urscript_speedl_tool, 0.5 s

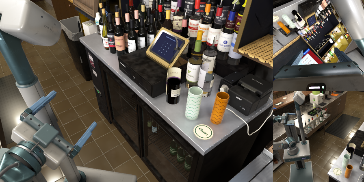R -172 350 349, 40 4 92, -76 -55 35, 110. Camera 839, -3 64 77, 100 5 0

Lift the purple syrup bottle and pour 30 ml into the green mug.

speedl(in_tool([-0.031, -0.022, 0.234, -0.05, 0.00, -0.03]), a=5)
rq_move(0)
